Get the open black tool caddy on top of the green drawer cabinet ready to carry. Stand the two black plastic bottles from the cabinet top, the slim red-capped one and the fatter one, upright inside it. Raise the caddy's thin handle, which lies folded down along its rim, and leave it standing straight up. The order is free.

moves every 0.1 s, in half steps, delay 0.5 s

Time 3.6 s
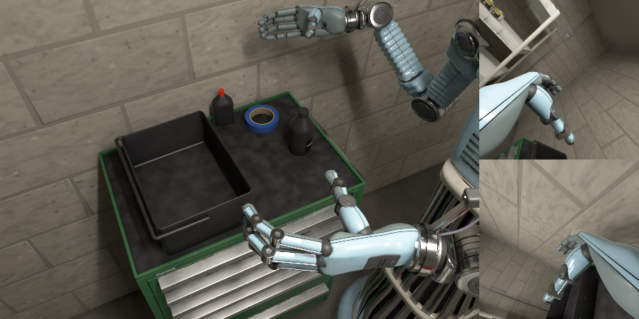C549 R523636474445496417417512555108t516523626i525655627m507655627r489656622l472656603e627687463 L515612329451498587587504549108t516477626i525345627m507345627r489344622l472344603e623668296

hold
R500504500e507502506 L500504500e497508505
R500516500e519508516 L500518500e494528517
R502532500e526518522 L500534500e491548523
R502546500e529528519 L500546500e492558525
R500554500e528530514 L500554500e497560524
R500548500e520530513 L500548498e496554518
R500542500e515530514 L500540500e493548513
R500540498e513530513 L500538500e493548513
R500542500e515530514 L500540500e493548513
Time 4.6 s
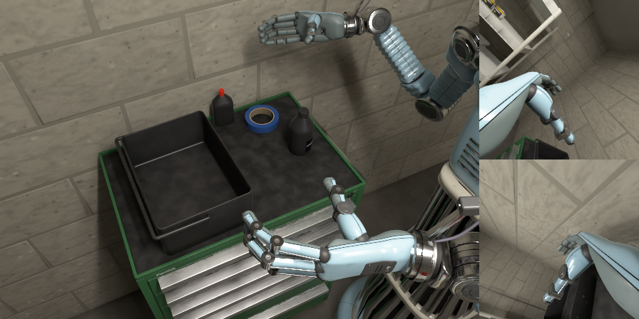C549 R523645474445496417417512555108t516523626i525655627m507655627r489656622l472656603e632691466 L515620329451498587587504549108t516477626i525345627m507345627r489344622l472344603e622677300

R502536500e513528517 L502538500e491548512
R502524500e511522523 L502524500e485540511
Re508506518 Le488522510
hold
hold
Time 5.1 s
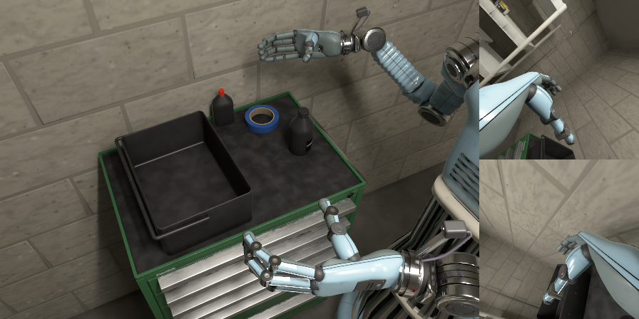C549 R523656474445496417417512555108t516523626i525655627m507655627r489656622l472656603e637699470 L515631329451498587587504549108t516477626i525345627m507345627r489344622l472344603e621691304

hold
hold
R504506501506496499500t500505500i500495500m500495500r500495500l500497502 L500502500
R508510502514492501500
R511512505522490501500t500505500i500495500m500495500r500495500l500497502
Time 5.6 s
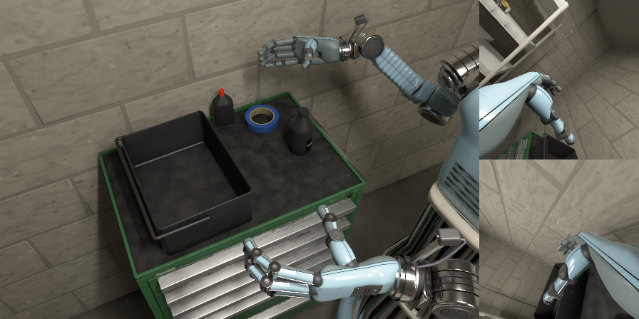C549 R523659474445496417417512555108t516523626i525655627m507655627r489656622l472656603e639702473 L515634329451498587587504549108t516477626i525345627m507345627r489344622l472344603e618696306

R513516505529488500500t500504501i500495500m500495500r500495500l500497501
R516520503531484501500t500503502i500499500m500499500
R518520504533482501500t500505500i500497501m500499500
R518520504533484501500t500501501i500499500m500499500
R516520503534484501500t500502500i500498500
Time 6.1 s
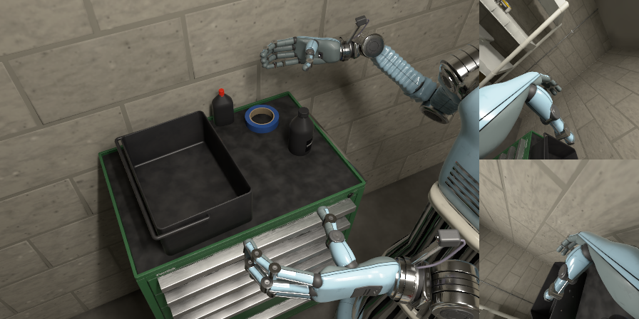C549 R525661474449504414414506551106t516528626i525650627m506650627r489651622l472653605e641699475 L515634329451498587587504549108t516477626i525345627m507345627r489344622l472344603e618696306

R516520503534482501500t500505501i500497500m500498500
R518520504533482499500t500500501i500500499m500499500
R518520502533484499500i500501500
R516520501534484501500
R516520500534484501500
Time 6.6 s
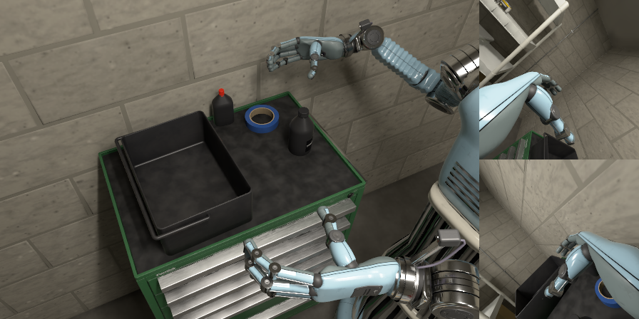C549 R530668475462531413408492537099t516532628i525646628m506647627r489647622l472650606e644695479 L515634329451498587587504549108t516477626i525345627m507345627r489344622l472344603e618696306

R516520500533484501500
R516520501533482501500
R516520500533482499500
R518520500533484499500
R518522500533484501500
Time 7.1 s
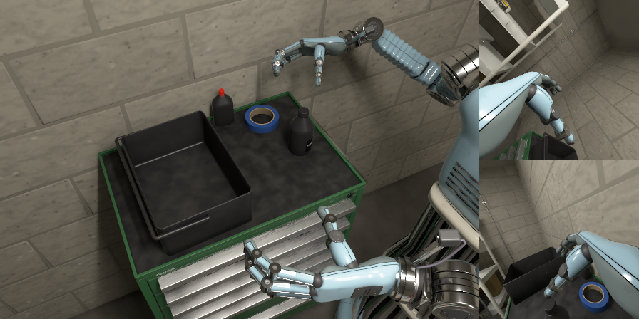C549 R536675476476560424403482516098t516532629i525646628m506646627r489647622l472650606e645691483 L515634329451498587587504549108t516477626i525345627m507345627r489344622l472344603e618696306

R517520498531484501500
R515518499529486500500
R511514498522488501500
R509510498514492501500
R504504499508496500500
